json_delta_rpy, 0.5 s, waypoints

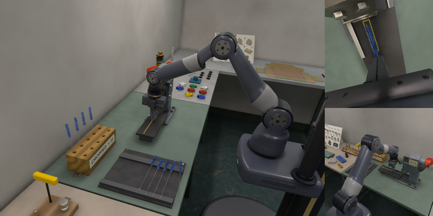R 608 -47 60, 1 0 -100, -100 3 -1, 1. Base. Camera 330 963 660, 20 -87 -46, -96 -26 6

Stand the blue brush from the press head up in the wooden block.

{"arm": {"position": {"x": 45.1, "y": 62.9, "z": 80.0}, "rotation": {"roll": -23.6, "pitch": -11.2, "yaw": 18.9}, "grip": 0.00}, "base": {"forward": 0.0, "left": 0.1, "turn_left": 0.0}}
